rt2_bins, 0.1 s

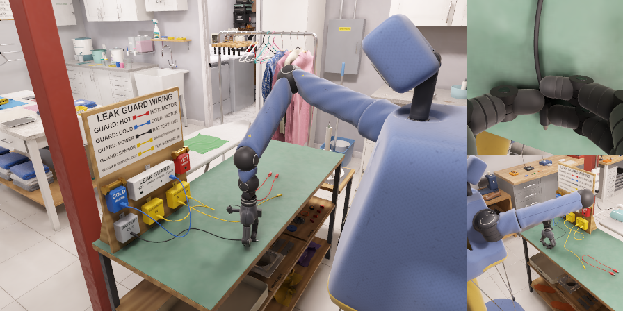R 559 -81 2, 0 0 -100, 38 -92 0, 0, tips 0 -12 157, 15 4 159, -15 13 159. Base. Camera -22 801 843, 54 -74 -40, -81 -58 -2

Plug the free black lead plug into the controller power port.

0 128 128 134 128 128 128 255 128 126 130 128 130 129 128 130 129 128 128 128
